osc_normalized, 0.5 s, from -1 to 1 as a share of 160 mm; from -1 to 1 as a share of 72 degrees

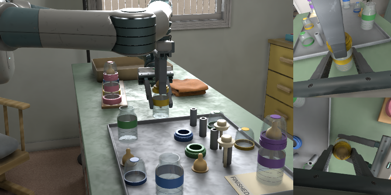R 610 -157 107, 0 0 -100, 12 99 0, 55. L 609 -163 51, -13 -86 -50, -99 15 0, 55. Base. Camera 260 -1221 442, 26 91 -31, 96 -28 -2

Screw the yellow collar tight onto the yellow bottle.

[0.002, -0.002, 0.001, 0.002, -0.003, -0.318, 0.19, 0.000, 0.000, 0.000, 0.000, 0.000, 0.000, 0.22, 0.000, 0.000, 0.000]
